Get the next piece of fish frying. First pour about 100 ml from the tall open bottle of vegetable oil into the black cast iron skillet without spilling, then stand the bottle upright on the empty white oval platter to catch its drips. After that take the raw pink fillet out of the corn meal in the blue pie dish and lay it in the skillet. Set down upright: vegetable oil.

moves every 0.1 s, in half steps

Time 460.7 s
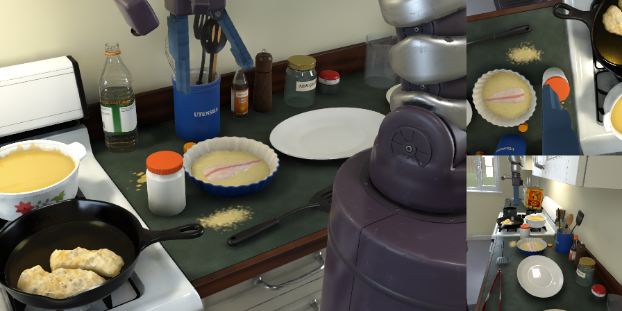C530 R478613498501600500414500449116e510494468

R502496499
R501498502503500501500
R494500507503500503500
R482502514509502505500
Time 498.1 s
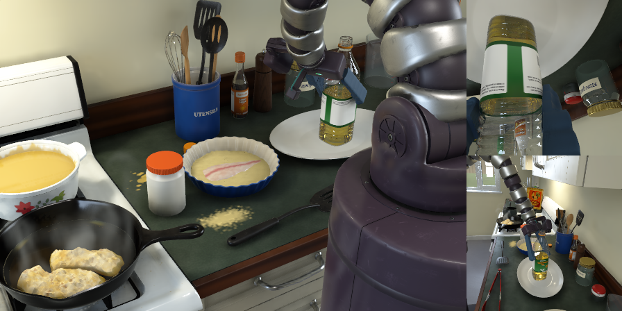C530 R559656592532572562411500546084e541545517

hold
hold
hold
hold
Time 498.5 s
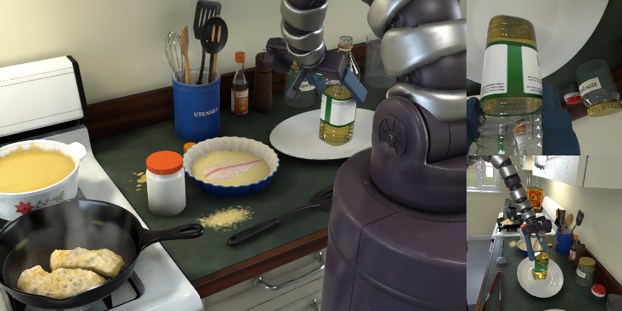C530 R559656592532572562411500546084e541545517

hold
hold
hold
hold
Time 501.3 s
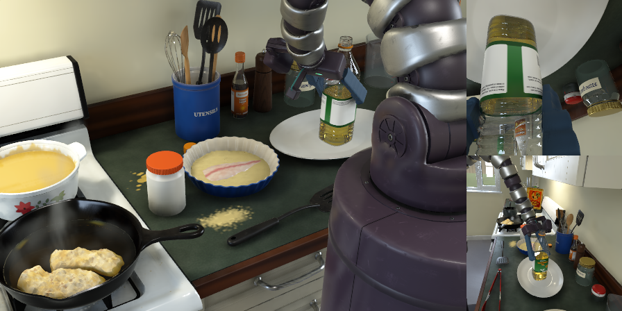C530 R559656592532572562411500546084e541545517

hold
hold
R501496497500500500510
R501496497500500500504
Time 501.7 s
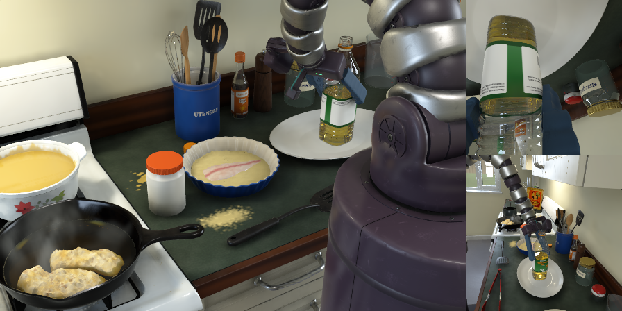C530 R559656592532572562411500546085e541545517

hold
hold
R500498496500500500527
R498498496
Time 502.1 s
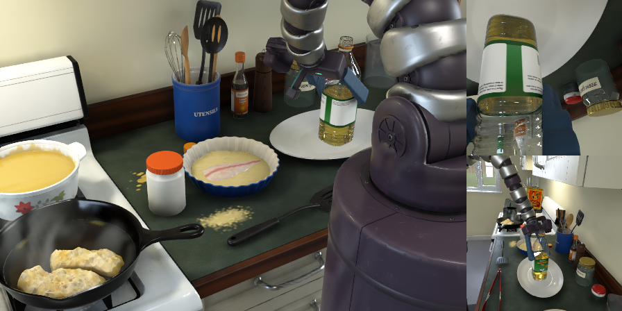C530 R559656592532572562411500546090e541545517

R497498497
R495496498
R491492495
R487484490
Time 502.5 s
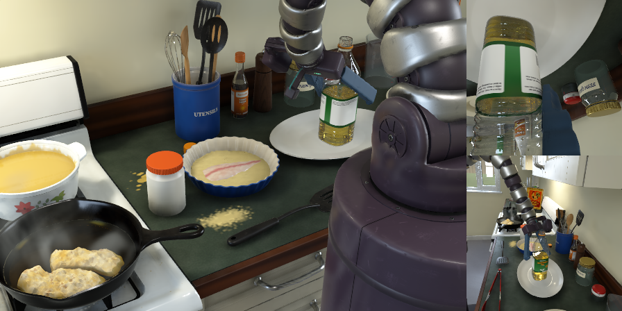C530 R558656592532572562411500546116e540545517

R484474483
R477462473
R472452462500500500496
R467446451499500503500
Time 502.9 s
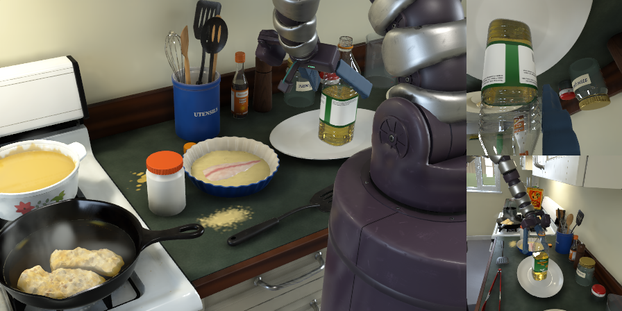C530 R553648587532572562411500545114e538538513

R462446445498500505491
R459458444496502511500
R454472446496500515494
R449494450495500524500
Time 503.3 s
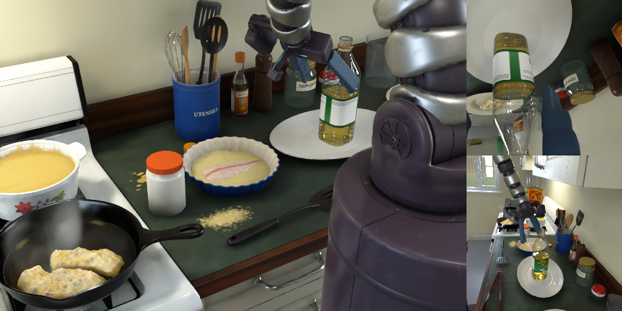C530 R544639575526574562411493545099e537527504

R447506456494500531493
R445518455492498536500e561498495
R445524455493498538495e580514497
R442522458494498540500e589526498
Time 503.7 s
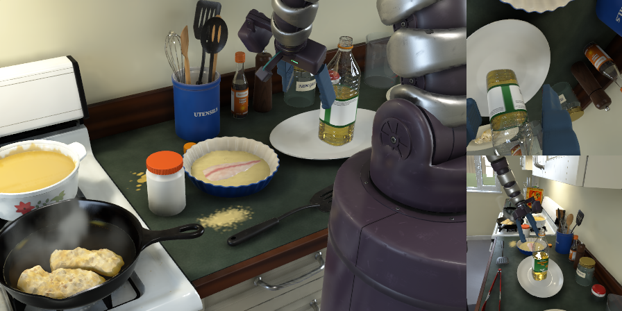C530 R534642567509580560414476545089e549526501

R443520460493498538495e587538498
R440520459490498537500e575538497
R441520461488500536496
R445520465485504531500
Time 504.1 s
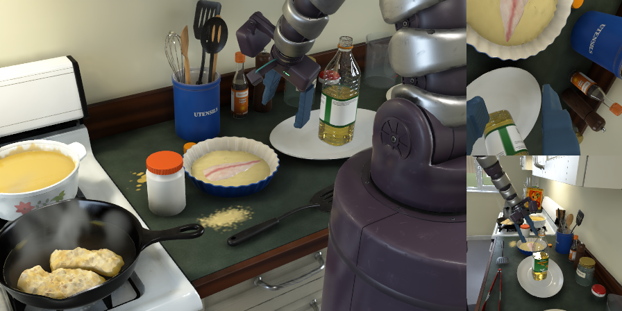C530 R520648558485583554425455548078e563534501

R448522466479506527496
R448524466473508523500
R451522469471510518496
R461516476474510511500
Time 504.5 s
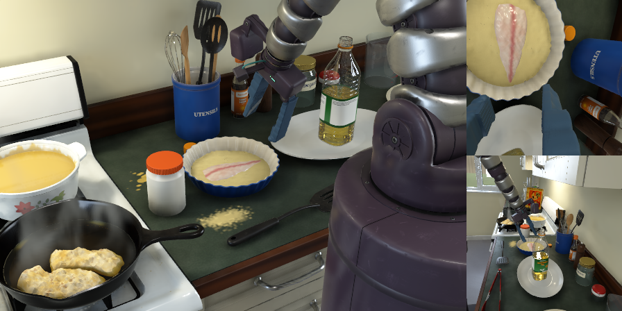C530 R510653552476587543434453559072e556533504

R471510484482508508500
R476508486485506507500
R479506487486504508500
R475506489484504509500
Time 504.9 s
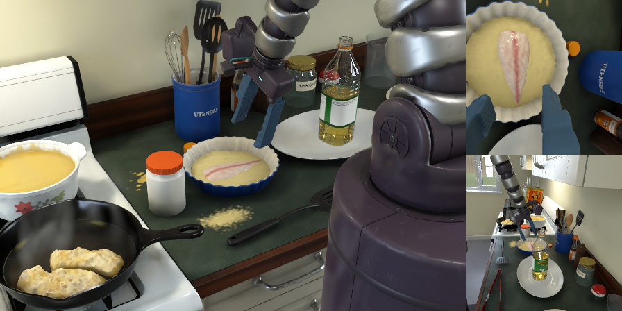C530 R503656549473591531442459570070e542529506

R475508489484506507497
R474510485482506508500
R474512481483506510500
R475510483483508510500
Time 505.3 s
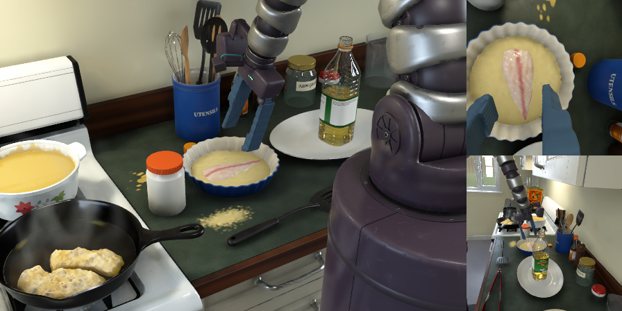C530 R497659546470593520447466578067e529530506

R474508485482508508500
R479506487486504508500
R488504492492502506500
hold
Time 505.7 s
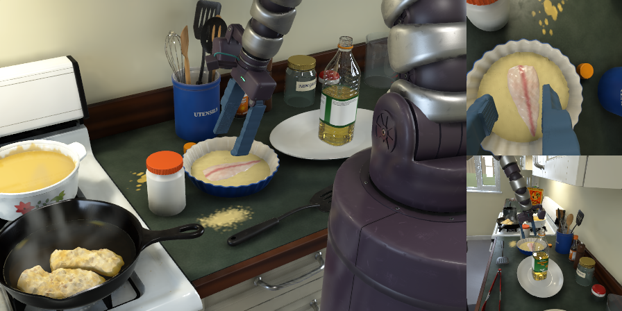C530 R493661543467594512452473583067e526534507

R499496498499500503500
hold
hold
R499498498
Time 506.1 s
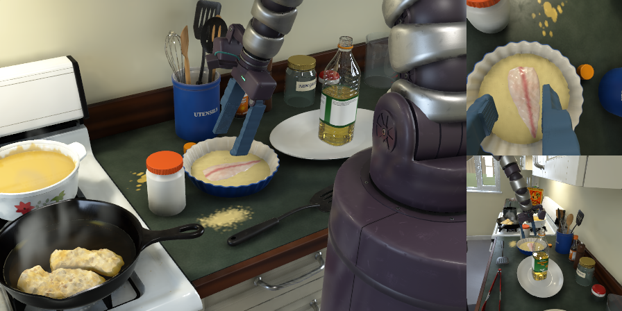C530 R493661543466593511453473584067e526534508

hold
R498498496
R498498496
hold
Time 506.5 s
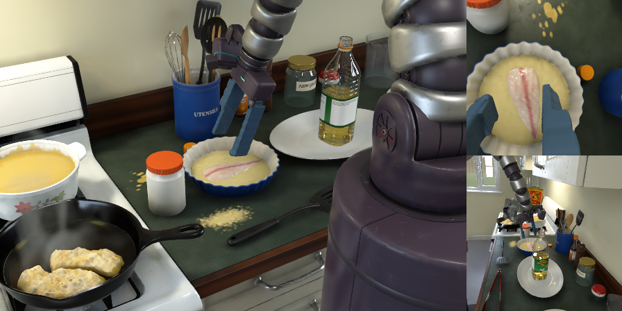C530 R492661543466593511453473584067e526534508

hold
hold
hold
hold
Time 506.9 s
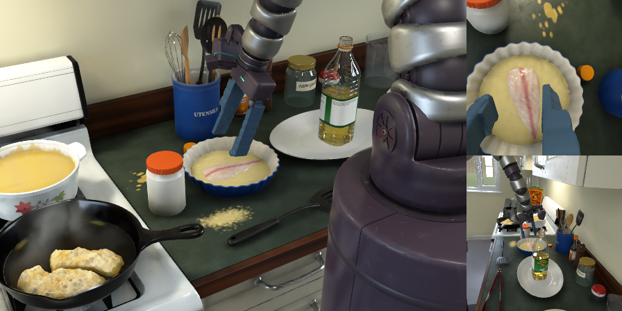C530 R492661543466593511453473584067e526534508

hold
hold
hold
hold
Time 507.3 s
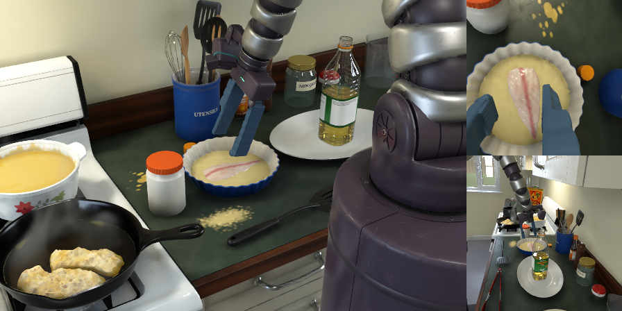C530 R492661543466593511452473584067e526534508

hold
hold
hold
hold
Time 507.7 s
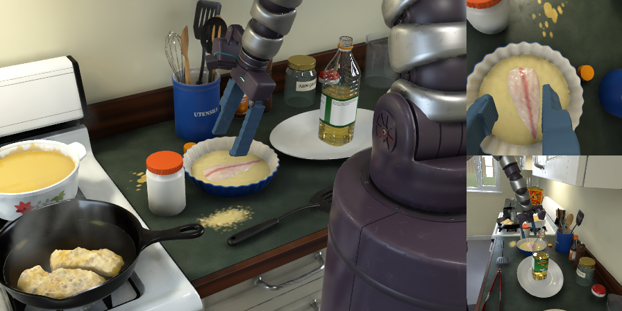C530 R492661543466593511453473584067e526534508

hold
hold
hold
hold
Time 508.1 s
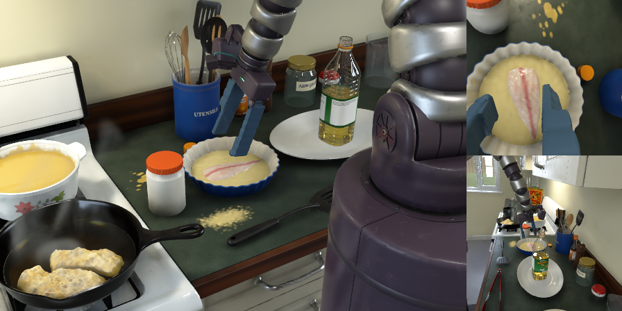C530 R492661543466593511452473584067e526534508

hold
hold
hold
hold
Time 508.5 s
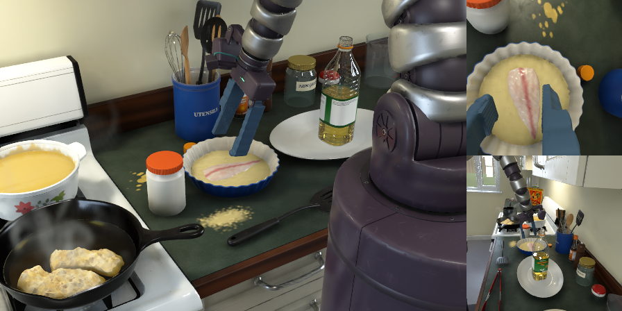C530 R492661543466593511452473584067e526534508

hold
hold
hold
hold
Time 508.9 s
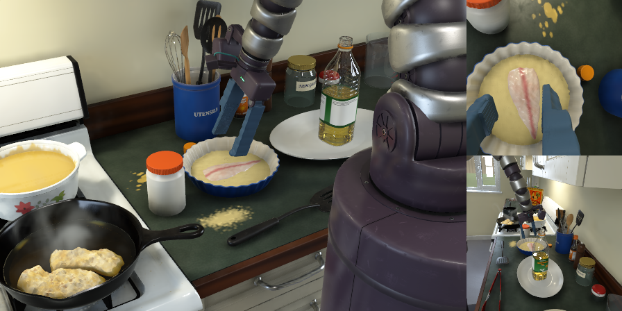C530 R492661543466593511452473584067e526534508

hold
hold
hold
hold
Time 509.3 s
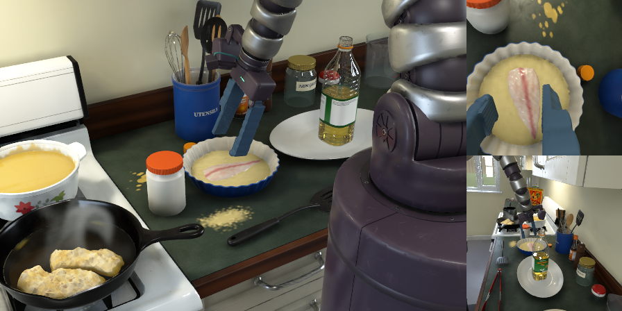C530 R492661543466593511452473584067e526534508

hold
hold
hold
hold
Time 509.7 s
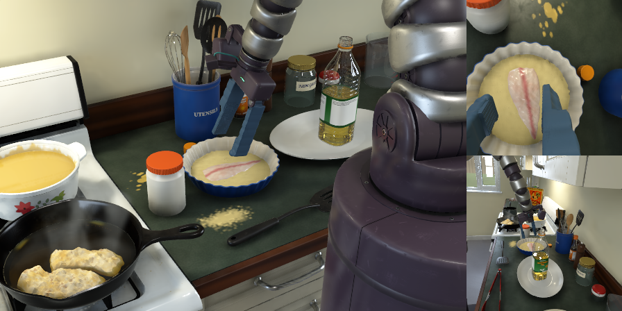C530 R492661543466593511453473584067e526534508

hold
hold
hold
hold
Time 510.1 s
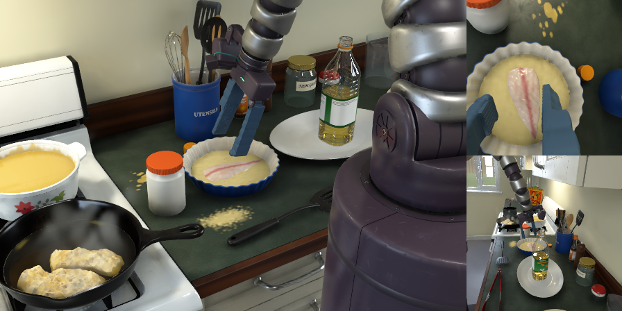C530 R492661543466593511453473584067e526534508

hold
hold
hold
hold
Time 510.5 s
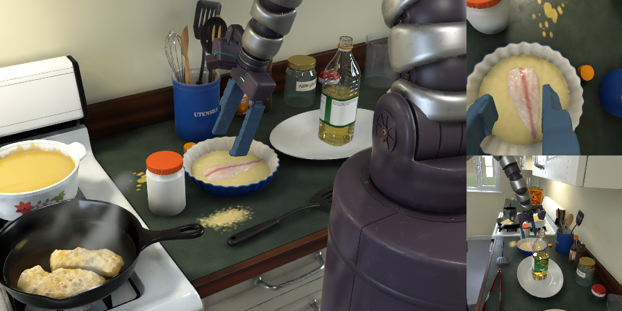C530 R492661543466593511452473584067e526534508

hold
hold
hold
hold
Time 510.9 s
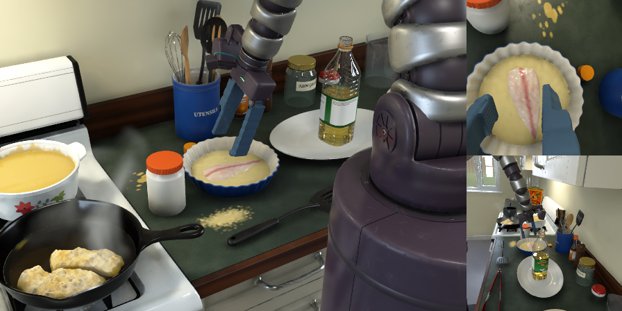C530 R492661543466593511452473584067e526534508

hold
hold
hold
hold
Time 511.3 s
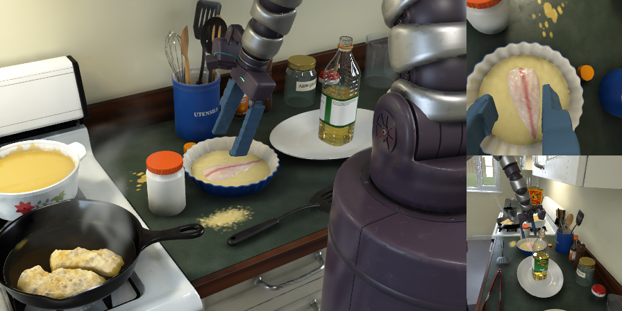C530 R492661543466593511452473584067e526534508

hold
hold
hold
hold
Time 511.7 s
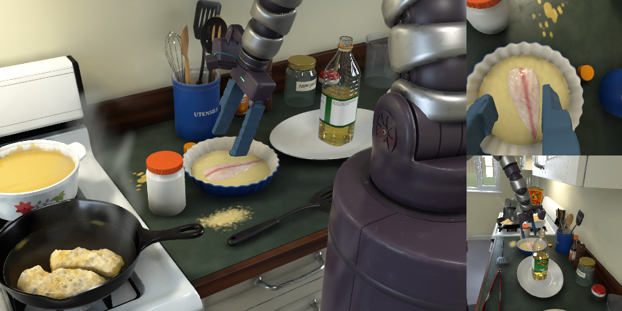C530 R492661543466593511452473584067e526534508

hold
hold
hold
R498506501497500499500
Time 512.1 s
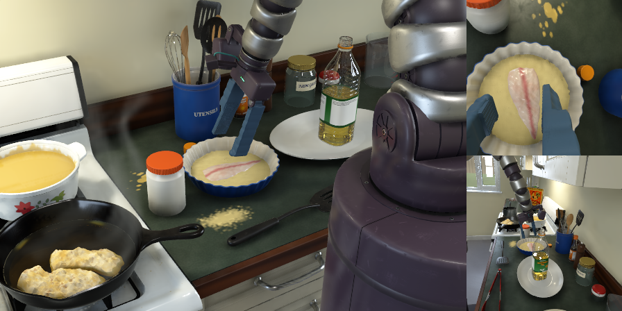C530 R492661543466593511452473584067e526534508

R497518503494500496500
R494534507491498495500
R494546505489498494500
R493554508489500494500
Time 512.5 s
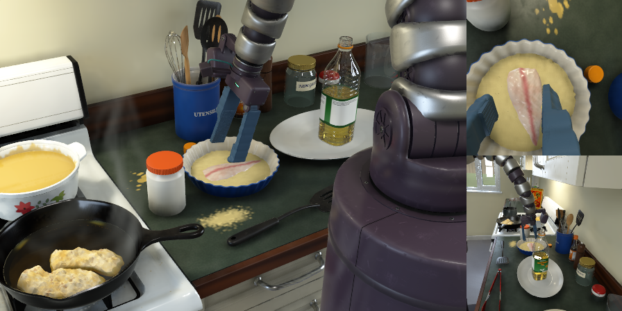C530 R491668544470595504450481585067e523542511

R494562507489500494500
R496552506493500499500
R497538503497500503500
R501524502
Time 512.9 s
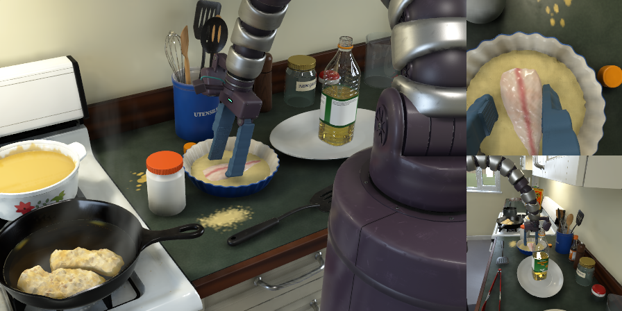C530 R490680546474597497449489585067e524554517

R500514500
R499504498
hold
hold
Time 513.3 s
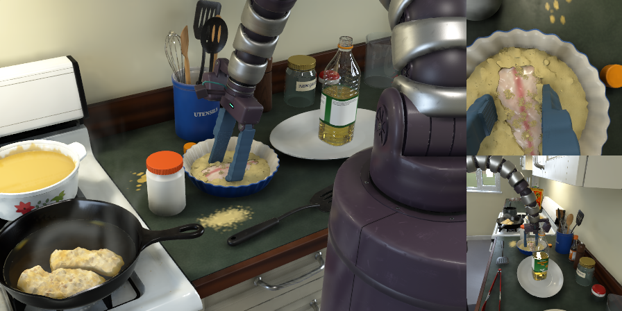C530 R490682546473596498450488586067e525556518

hold
R501498497
hold
hold
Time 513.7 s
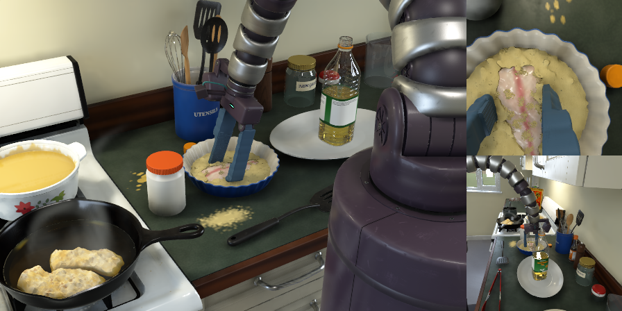C530 R490683546473596498450488586067e525556518

hold
R499500498
R499502498
R501504497
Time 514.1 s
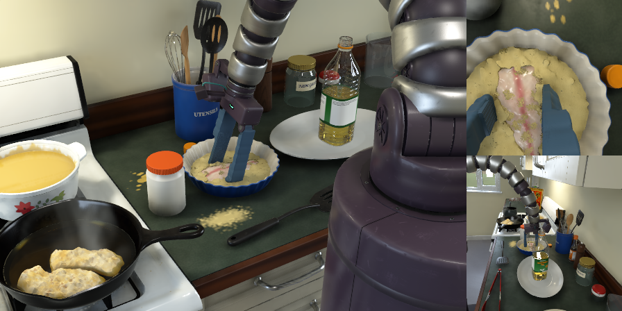C530 R490683546473596497450488586067e525557518

R501504497
R499504498
R501496497
R499496498
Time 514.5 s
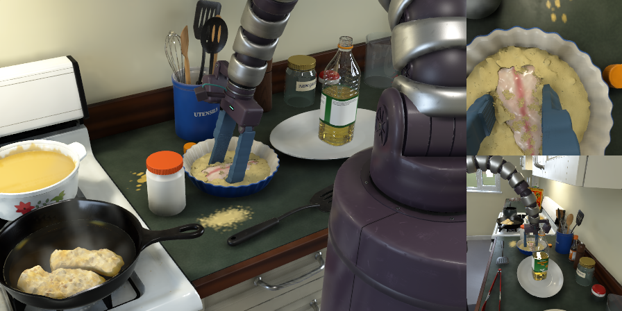C530 R490684546473596497449489586067e525557518

hold
hold
hold
hold
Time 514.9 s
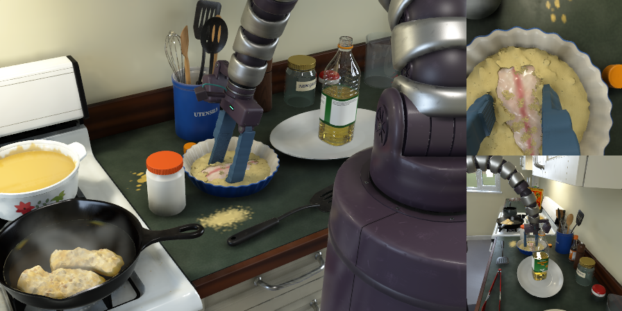C530 R490684546473596497450488586067e525557518

hold
hold
R499498498500500500467
hold
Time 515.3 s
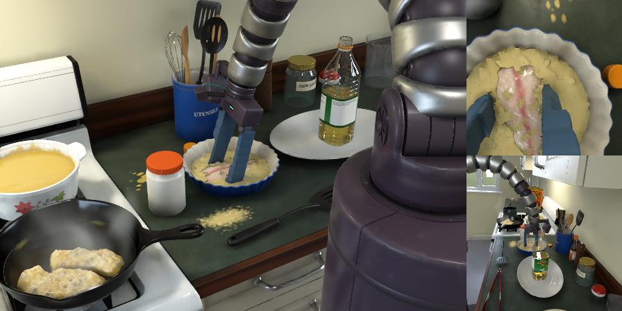C530 R490684546473596497450489586064e525557518

hold
hold
hold
hold
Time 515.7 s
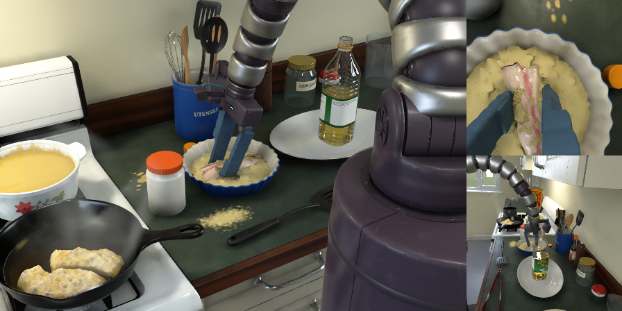C530 R490684546473596497450489586038e525557518

hold
hold
R499498498503500501473
hold
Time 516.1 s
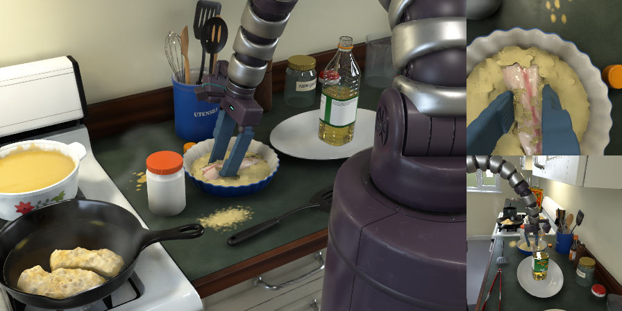C530 R490684546473596498450488586036e525557518

R501498497500500500500
hold
hold
hold
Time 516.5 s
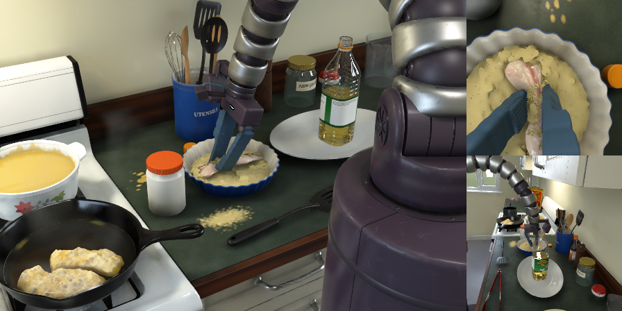C530 R490684546473596497450488586019e525557518

R499500498
hold
hold
hold
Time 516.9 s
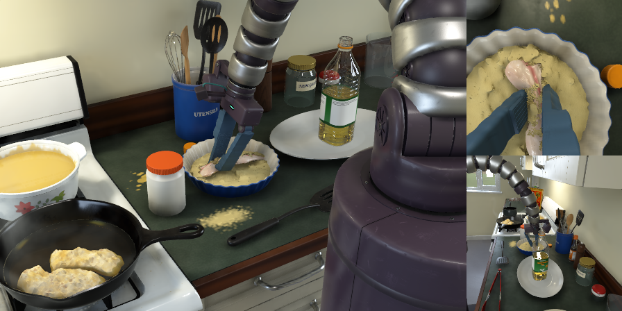C530 R490684546473596497450488586018e525557518

hold
hold
hold
hold
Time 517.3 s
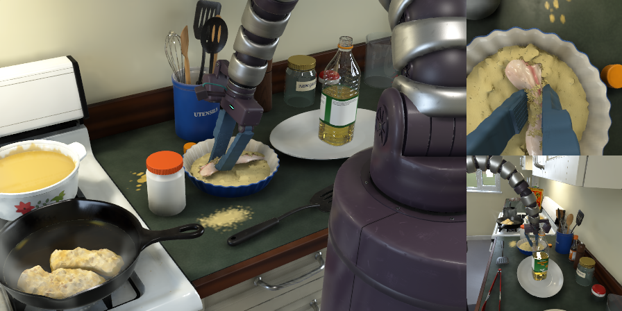C530 R490684546473596497450488586018e525557518

hold
hold
hold
hold
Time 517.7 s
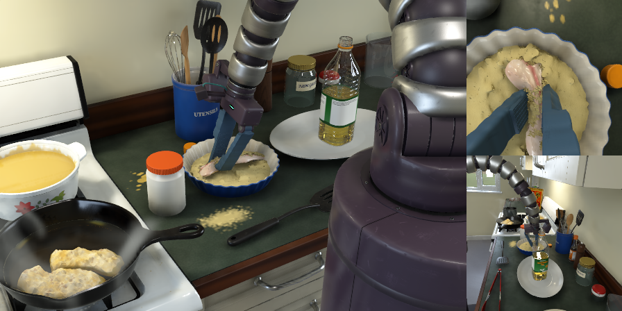C530 R490684546473596497450488586018e525557518

hold
hold
hold
hold
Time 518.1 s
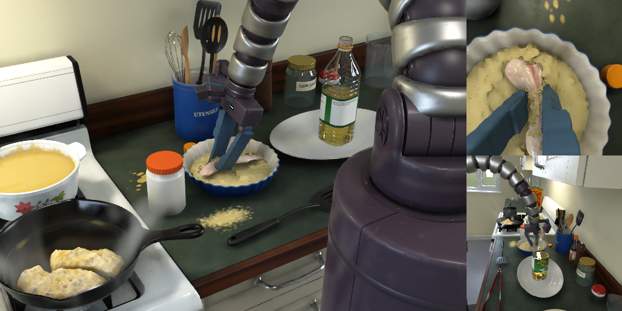C530 R490684546473596498450488586018e525557518

hold
hold
hold
hold
